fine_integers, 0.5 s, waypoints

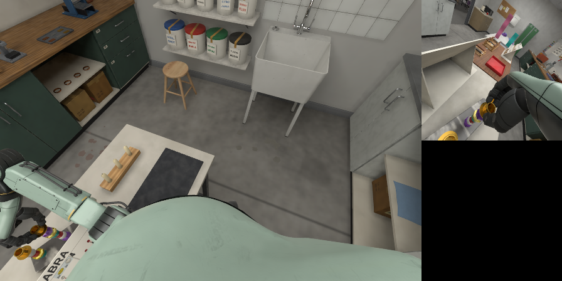R 386 494 201, 0 0 -100, -76 65 0, 23, tips 20 35 148, 30 76 149, 8 77 150, -13 48 78. Base. Camera 97 -23 878, 53 -18 -83, -32 -95 0
38596,49441,20129,-13197,28495,51,2262,1979,3466,14805,3041,7616,14949,816,7659,14958,-1345,4814,7779,0,0,0

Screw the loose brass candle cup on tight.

38565,49445,20067,-3271,31255,-9,762,2068,4230,14648,2995,7230,14932,825,7185,14820,-1343,4918,7098,36,-7,0
